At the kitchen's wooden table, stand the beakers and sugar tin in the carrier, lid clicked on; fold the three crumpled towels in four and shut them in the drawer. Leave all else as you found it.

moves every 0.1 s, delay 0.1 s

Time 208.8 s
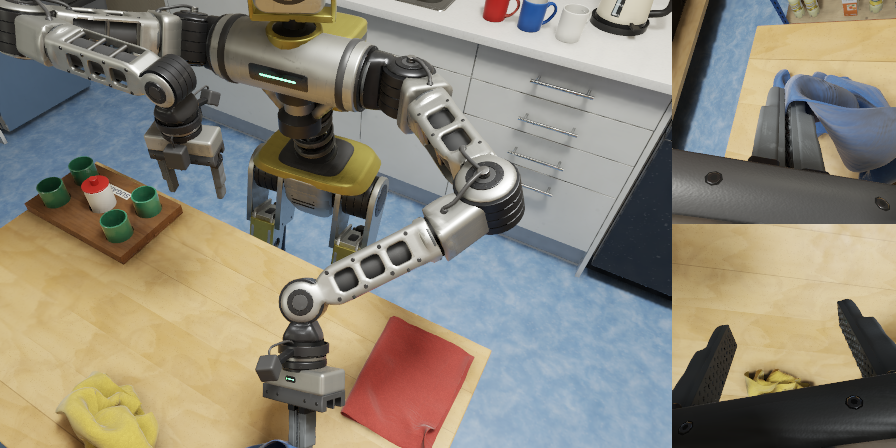C547 R441656416501600502598499480077e377598448 L490682309500564423423549541002e553620376

R497498500503508498500 L498490507505493503500
R496498500503509498500 L498489508506492504500
R496498500504511497500 L498486509507490505500
R497498499504513497500 L497484511508489506500
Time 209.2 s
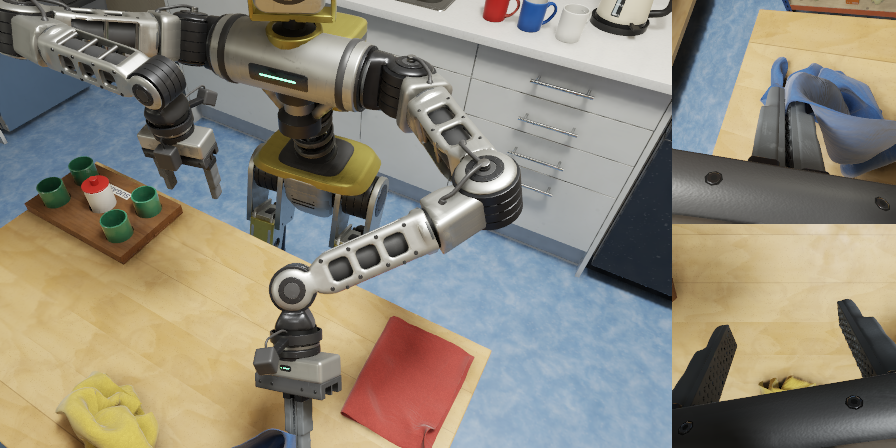C547 R439655416506600507594497465077e375599450 L490676313505571430415540535002e552617376

R496498499505513496500 L497485511508488506500
R496497500505513496500 L497484512509487506500
R496497500505514496500 L496483512509487506500
R496497499505514496500 L496482513509488506500
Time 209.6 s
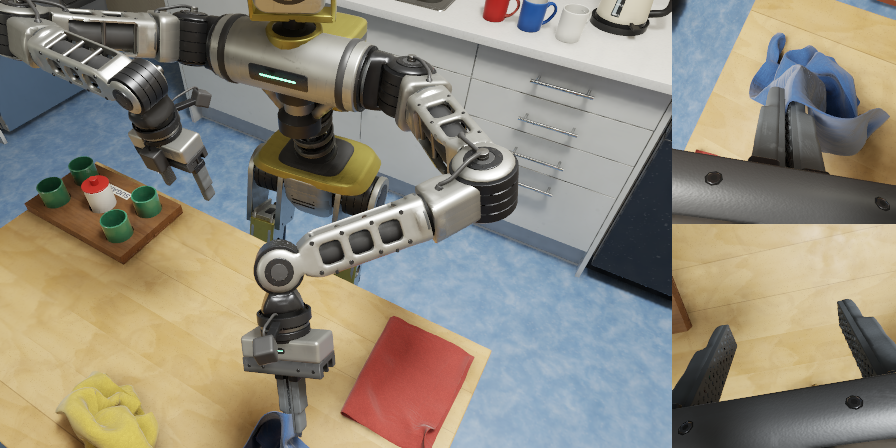C547 R438654415513599511586495449077e373600451 L488670318510579440408530525002e550615376

R496497499505514496500 L496482513509488506500
R495497499505514497500e495499508 L496482512509487506500
R495497499505514497500 L496482512508487506500
R496497499505514496500 L496482513508487506500
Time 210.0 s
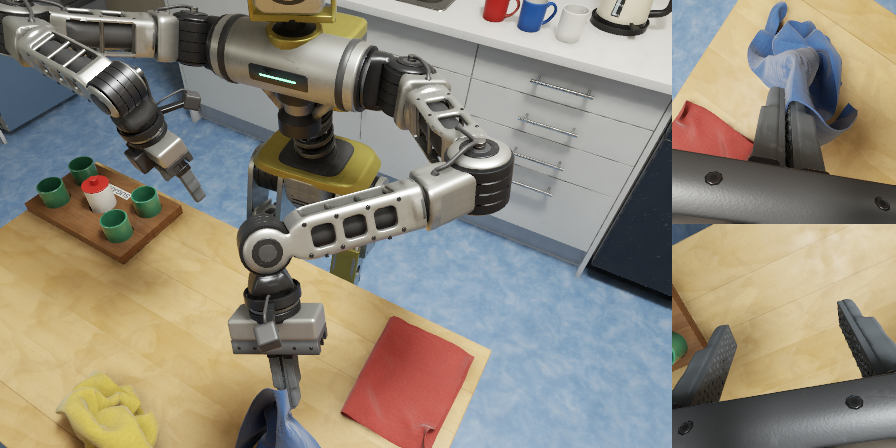C547 R436653415521597515572495431077e371601454 L487662323513588454402519510002e547611376

R496497499505514496500 L496482513509487506500
R496497498505514496500 L495482512509487506500
R496497498505514496500 L495482513509487507500
R496497499505514497500 L495482513508488507500
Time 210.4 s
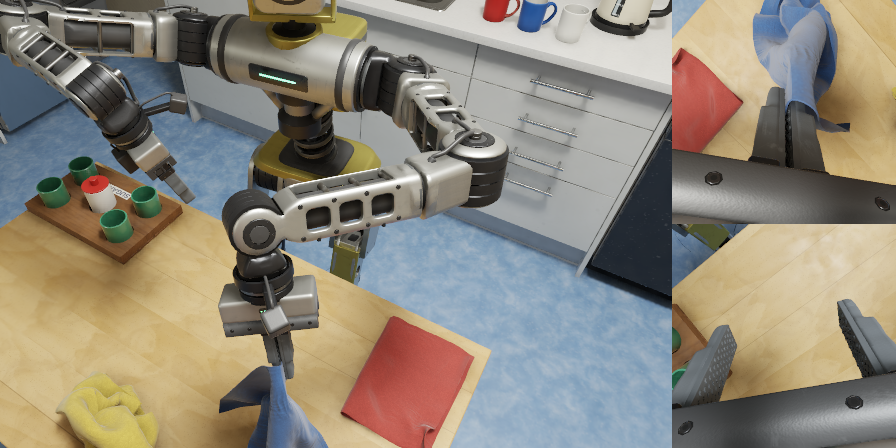C547 R434651414531594517556497417077e368602457 L485654329512594468401510492002e544608376

R496497499504514497500 L496482513508488506500
R496498499504513496500 L496483512508488505500
R498499499503508498500 L497489507505492503500
hold
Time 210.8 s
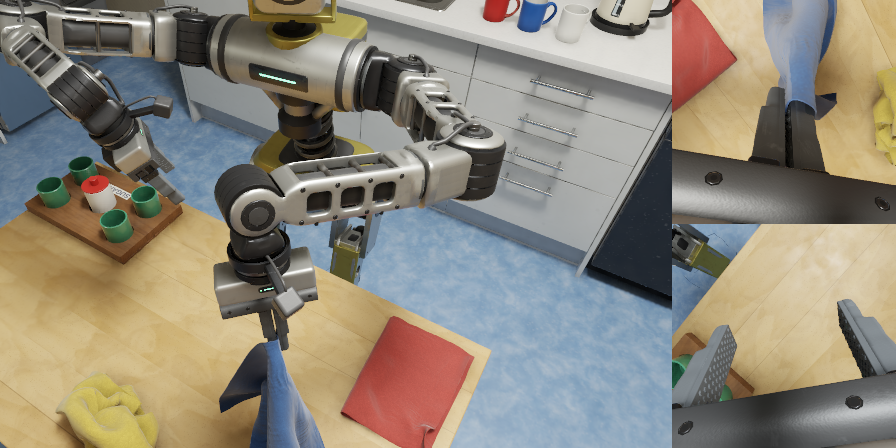C547 R432650414539591516538500407077e366604461 L483646334508598481403504476002e543606376

hold
R500500500
hold
R500500500500501498500 L499497502502498502500
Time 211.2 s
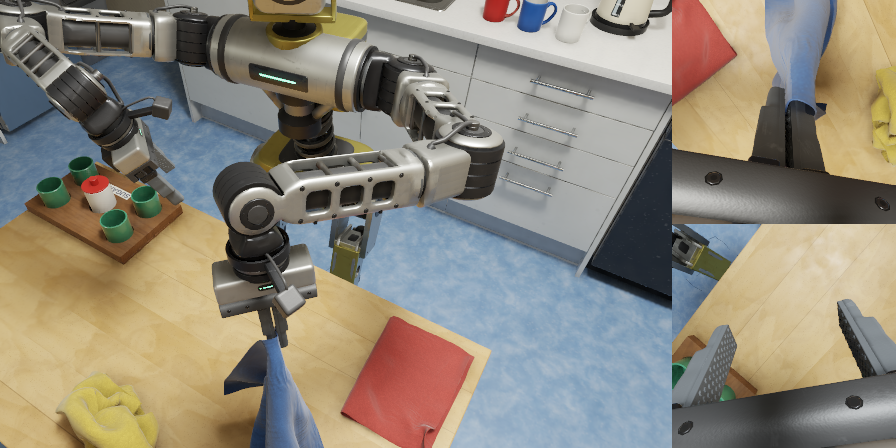C547 R432650414538591516537501407077e366604461 L483646335508598482403504475002e542605376

R500499500500505493500 L498490508505493504500
R499498499500508489500 L496484514507489506500
R498498499500509487500e490511517 L495483518509489507500
R499498499500508487500 L496483519509489508500
